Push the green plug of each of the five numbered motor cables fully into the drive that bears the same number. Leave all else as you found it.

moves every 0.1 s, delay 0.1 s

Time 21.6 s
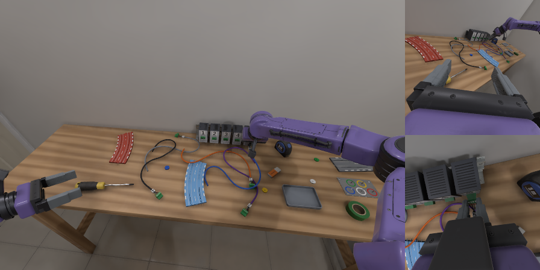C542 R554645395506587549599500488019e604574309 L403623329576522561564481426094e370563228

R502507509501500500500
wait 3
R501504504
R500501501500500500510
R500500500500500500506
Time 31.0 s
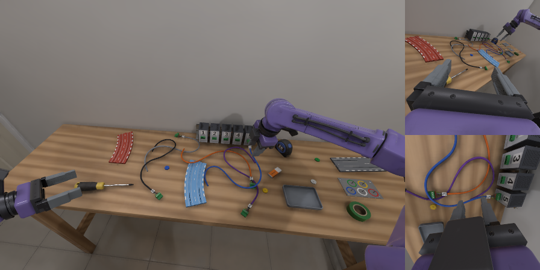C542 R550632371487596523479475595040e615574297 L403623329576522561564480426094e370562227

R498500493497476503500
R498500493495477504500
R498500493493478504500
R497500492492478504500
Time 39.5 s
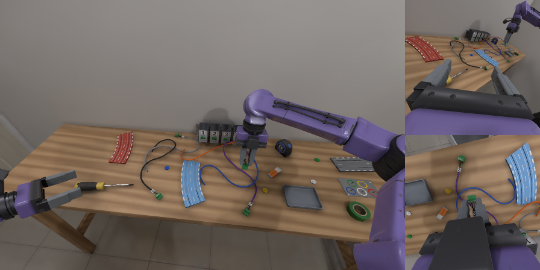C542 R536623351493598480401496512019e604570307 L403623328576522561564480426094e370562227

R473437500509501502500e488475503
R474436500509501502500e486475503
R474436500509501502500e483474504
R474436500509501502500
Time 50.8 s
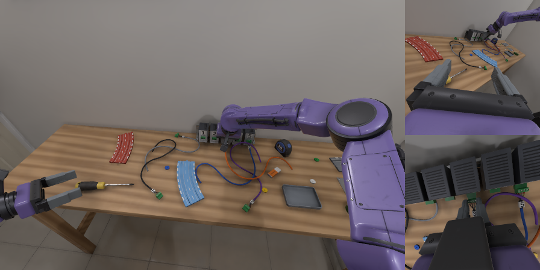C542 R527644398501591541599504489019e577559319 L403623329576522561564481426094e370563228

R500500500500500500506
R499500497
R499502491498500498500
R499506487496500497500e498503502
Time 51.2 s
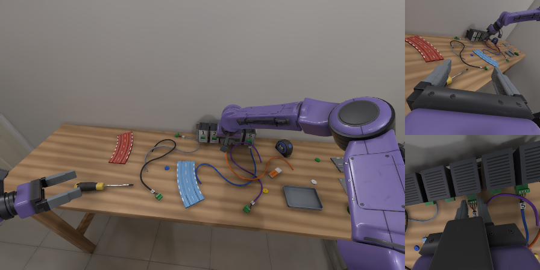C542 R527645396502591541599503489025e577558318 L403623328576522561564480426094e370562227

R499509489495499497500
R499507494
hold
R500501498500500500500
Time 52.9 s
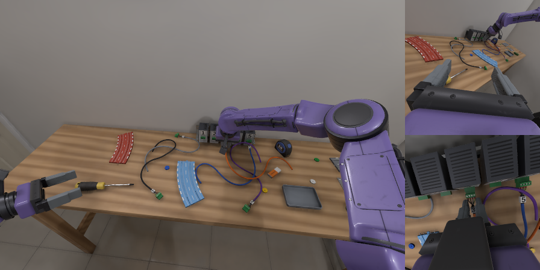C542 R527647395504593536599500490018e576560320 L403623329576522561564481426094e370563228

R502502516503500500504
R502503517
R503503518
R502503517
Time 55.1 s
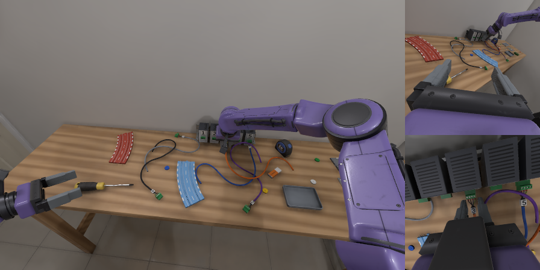C542 R527648395504593537599500490026e576560319 L403623328576522561564480426094e370562227

R500499499500500500506
R500491495
R499483490500500500505e508490494
R498476486e510487492
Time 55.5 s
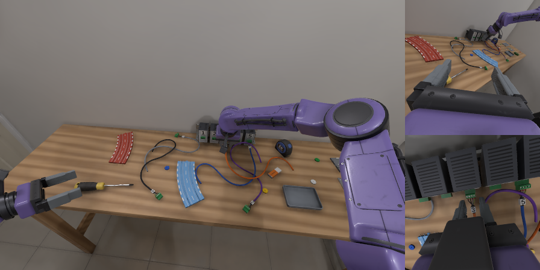C542 R527645393504593537599500490037e577558318 L403623328576522561564480426094e370562227

R498475485500500500503e510487492
R499479487
R499484491
R500490494
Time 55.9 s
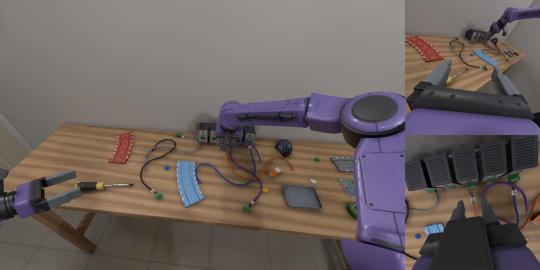C542 R526637389504593537599500490040e580554315 L403623328576522561564480426094e370562227

R500495497
hold
hold
hold
R501498496500495500500
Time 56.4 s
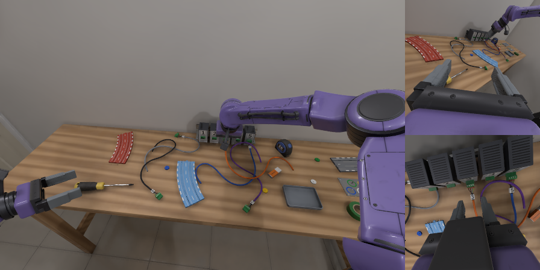C542 R526636388504593537599500490040e580553315 L403623328576522561564480426094e370562227

R502496492500490500500
R503493487501484500500
R504492483501480500500
R505491482501478500500e531505487
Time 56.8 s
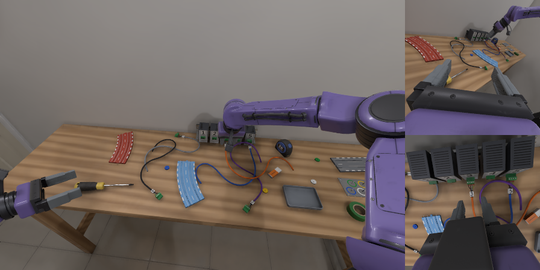C542 R527634384498593538600500505040e587552312 L403623328576522561564480426094e370562227

R505493482500477499500
R505494483500477498500
R505496483499477497500
R505497483499477496500
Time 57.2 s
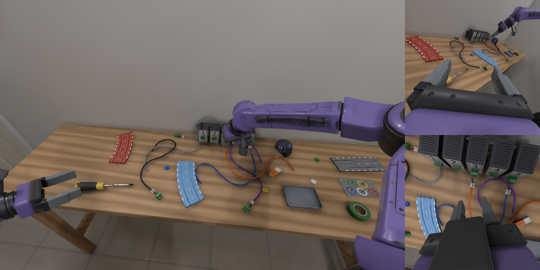C542 R529632378490593536595498532040e596554308 L403623328576522561564480426094e370562227

R506498483499477494500
R506500484499478493500
R506500485499478493500e511505494
R505501485499478492500e511507495
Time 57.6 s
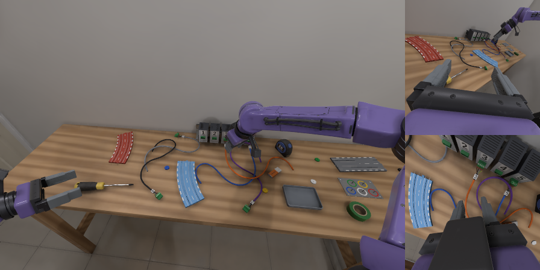C542 R531632373488594532582492556040e601556305 L403623328576522561564480426094e370562227

R505500485500478492500
R506501485501478492500
R506500485501478493500
R506500485502478494500
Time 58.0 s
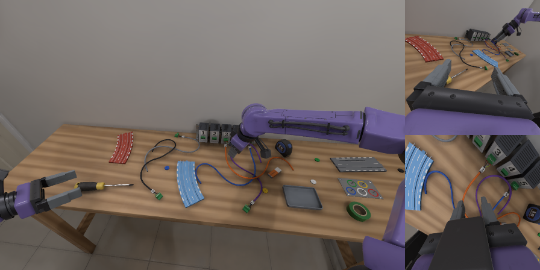C542 R533632368488595530564484576040e604558303 L403623328576522561564480426094e370562227

R505500485502478495500
R505500485502478496500
R505500485502477497500
R504500484501477499500
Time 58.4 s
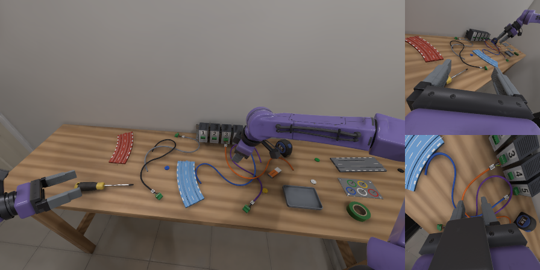C542 R534632363485595528540480589040e609561299 L403623328576522561564480426094e370562227

R504500484500477501500
R503499484499477503500
R503499484498477504500
R503499484497477505500
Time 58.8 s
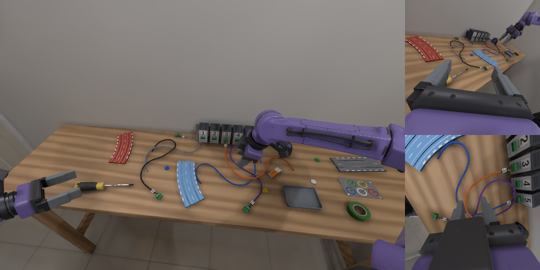C542 R536632357476594523515480597040e615565294 L403623328576522561564480426094e370562227

R503500484496478505500
R503500484495478506500
R503500483494478506500
R503500483493478506500
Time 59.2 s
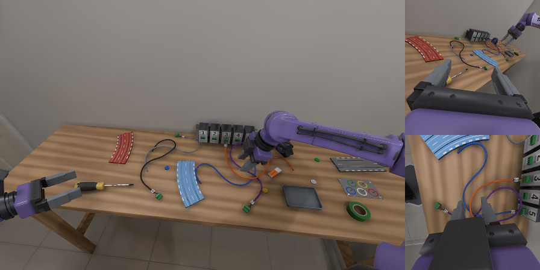C542 R537632352465593510490486598040e618569291 L403623328576522561564480426094e370562227

R504500483493478505500
R504499483493478505500
R504499482492478505500
R505499482492479504500e498505504
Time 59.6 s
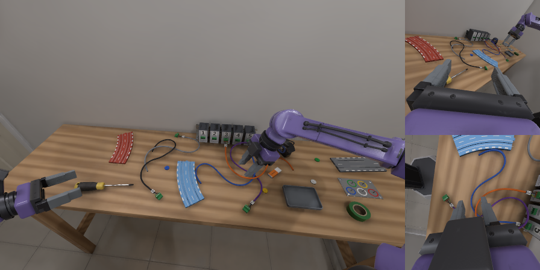C542 R538632346459591492466492594040e619571290 L403623328576522561564480426094e370562227

R506501481492479504500e497503505
R508508477492479503500e499505503
R510517471493479502497
R512526468495482501500
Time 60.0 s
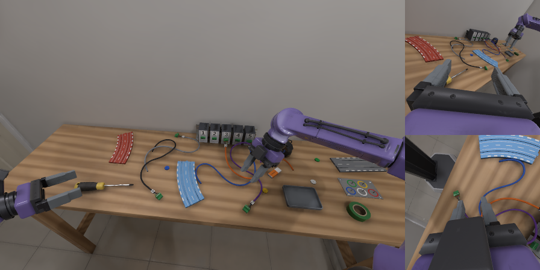C542 R541634338460588474444499583037e619573291 L403623328576522561564480426094e370562227

R513531467497486501500
R511528473499490501500
R508523479499494500500
R505514488
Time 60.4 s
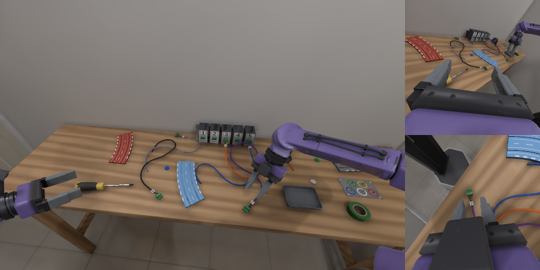C542 R544643328463587467433500574037e621576288 L403623328576522561564480426094e370562227

R503508494500498499500
R501503497500499500500
hold
hold
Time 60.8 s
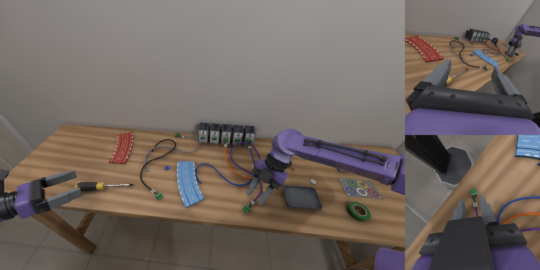C542 R545645327464587466431500573037e622577287 L403623328576522561564480426094e370562227

hold
R496508498500500500496
R493516497500501500494
R490522495
R490522494
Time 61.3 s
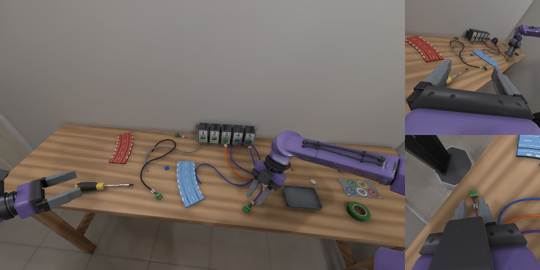C542 R544649326464587466432500573031e621577289 L403623328576522561564480426094e370562227

R492519494
R494515495
R496509497
R498504498
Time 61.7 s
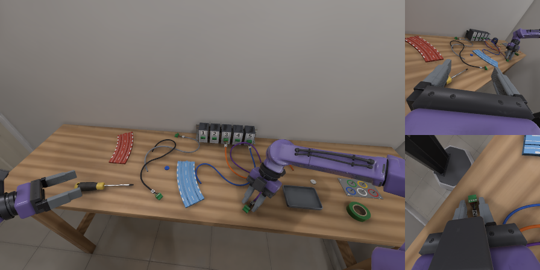C542 R541655324464587466432500573031e619577291 L403623328576522561564480426094e370562227

hold
hold
R500500500
R500500500500500500469
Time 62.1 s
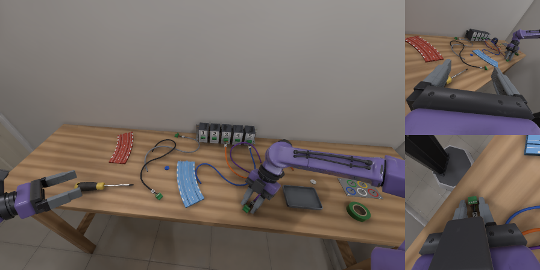C542 R541656324464587466432500573031e619577291 L403623328576522561564480426094e370562227

hold
hold
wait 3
R494495495500496500500
R488491491500493500500
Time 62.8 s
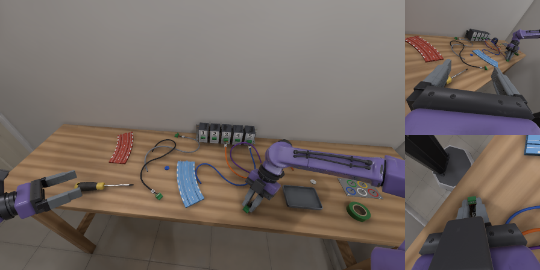C542 R541656324464587466432500573019e619577291 L403623328576522561564480426094e370562227

R482490487500490500500
R479493485500488500500
R478496484500488501500
R478497484500488501500
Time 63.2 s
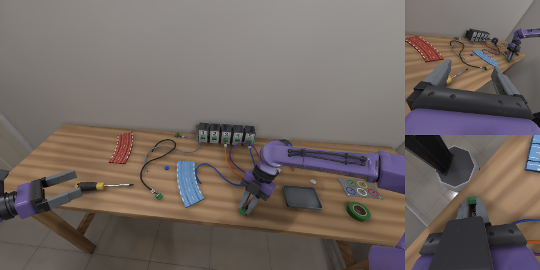C542 R535653319468587462424500565019e616574296 L403623328576522561564480426094e370562227

R480498485500489501500
R483498488500490500500
R489499492
hold
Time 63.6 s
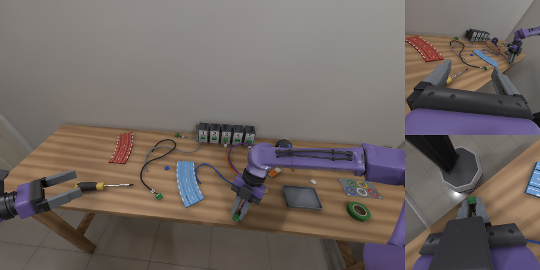C542 R528652315473587458416500554019e611572301 L403623328576522561564480426094e370562227

hold
hold
R492499492500499500500
R484499485500498500500
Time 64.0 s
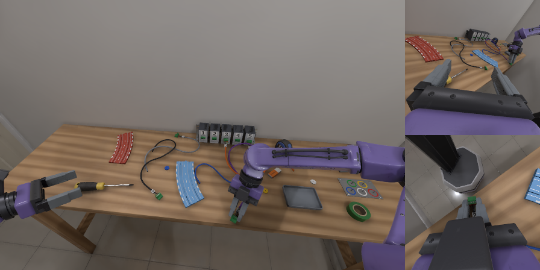C542 R527652314473587458415500553019e610572301 L403623328576522561564480426094e370562227

R477498478500497500500e490498510
R476498477500497500500
R476498476
R476498476500498501500
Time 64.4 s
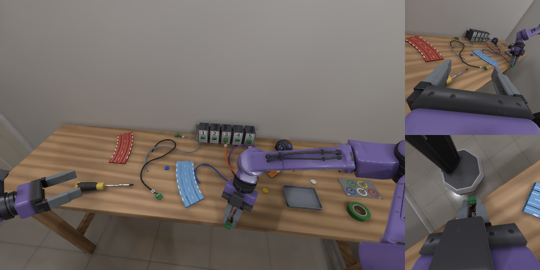C542 R520652307475587457414500551019e606571305 L403623328576522561564480426094e370562227

R476498476500497501500
R475498476
R475498476500497500500
R476498477
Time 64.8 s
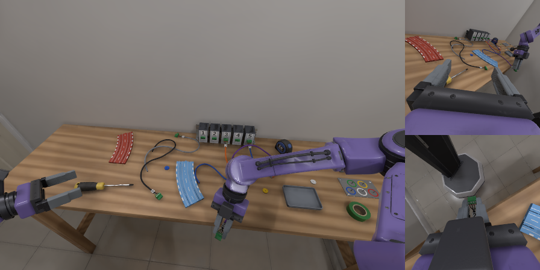C542 R512651299476587456412500548019e599569310 L403623328576522561564480426094e370562227

R479498479500498500500
R482498482499498501500
R488499488
R494499492
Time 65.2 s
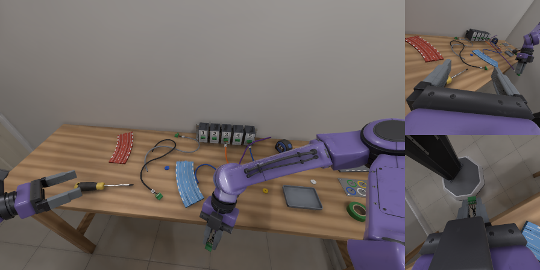C542 R505651293477587456411500546019e593567314 L403623328576522561564480426094e370562227

hold
R500500499500500500500
hold
hold
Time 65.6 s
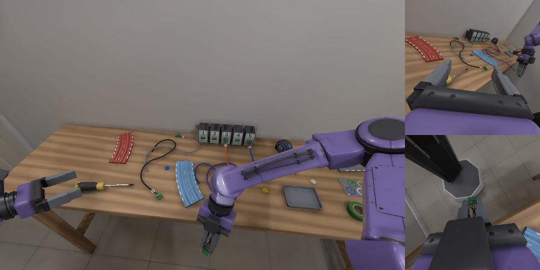C542 R504650291477586455411500546019e592567314 L403623328576522561564480426094e370562227

R504500510500501500500e507504497
R507499520500502500500e511505495
R511499528500503500500
R512500530500503500500
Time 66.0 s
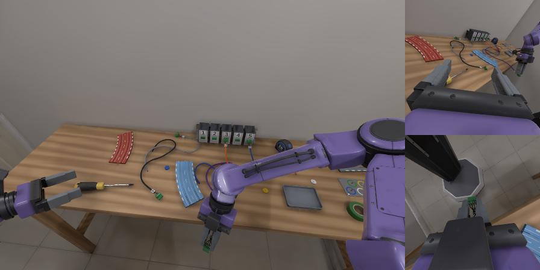C542 R505650295476586455412500547019e595568313 L403623328576522561564480426094e370562227

R510500526500503500500
R508500521
R505500513501502499500
hold
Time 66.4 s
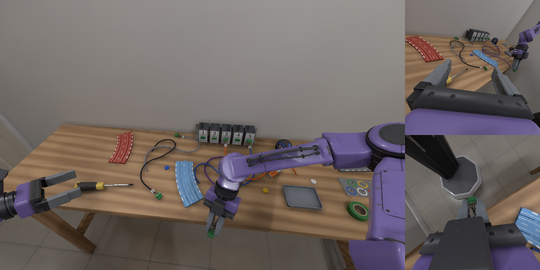C542 R509650304475586456413500550019e598569311 L403623328576522561564480426094e370562227

hold
R500500500500500500500
hold
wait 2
R498498485
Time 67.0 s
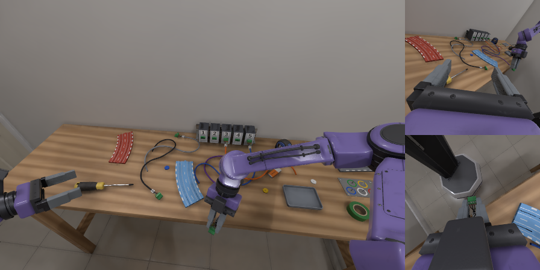C542 R509650305475587457414500550019e598569311 L403623328576522561564480426094e370562227

R497495470
R495488458501501500500
R495481457502502500500e506489494
R495470467504505500500e509485490
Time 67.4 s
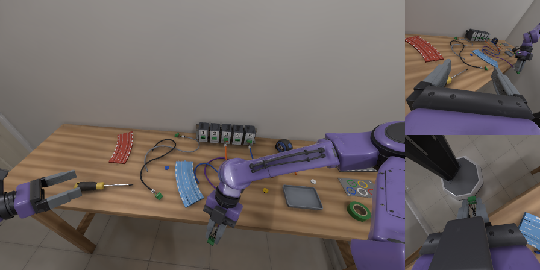C542 R508647293475587458414500551019e598566310 L403623328576522561564480426094e370562227

R496459479505507500500
R496451492506510500500
R497448498506510500500
R497448502506511499500
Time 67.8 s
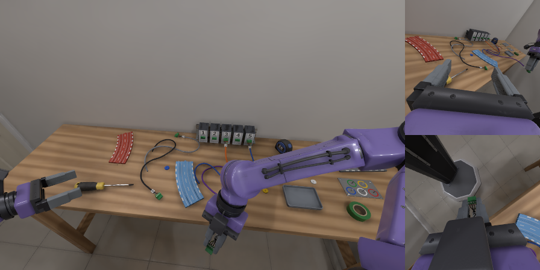C542 R506632288471590467420496560019e603559304 L403623328576522561564480426094e370562227

R497448505506512499500
R498448507505513499500
R498447510504513499500e509484482
R498447512503514499500
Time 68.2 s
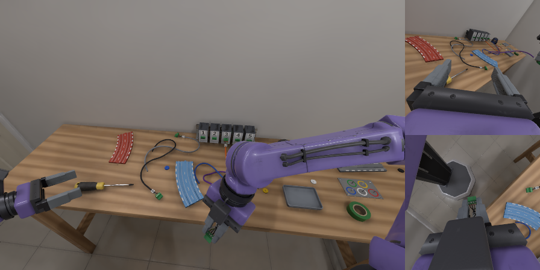C542 R506614290468592478429492570019e606551297 L403623328576522561564480426094e370562227

R499448514502515500500
R499448515501515500500
R499448516502515500500
R499449515502515499500
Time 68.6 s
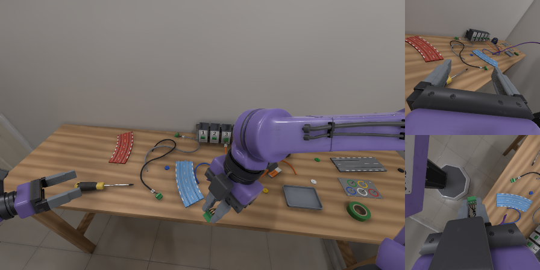C542 R505596295465592486443491582019e608546292 L403623328576522561564480426094e370562227

R499452515502514499500
R499459512501512499500e496489494
R500468509501510499500e497496500
R500481506
